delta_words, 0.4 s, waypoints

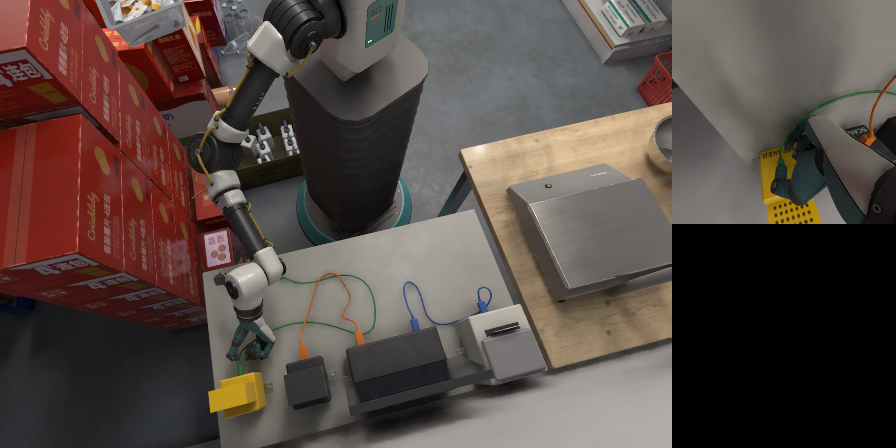R -254 952 22, -39 28 -88, 50 86 5, 12, tips 17 28 107, 17 67 108, 7 43 74, -10 40 66, -21 39 59. Base. Camera 1844, -2 93 37, 100 3 0

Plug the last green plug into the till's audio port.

R right 30 up 62 away 58 tipnear 2 cw 10 tipright 4 open 1t500500500i499501500m500500500r500500500l501500499 B500500500
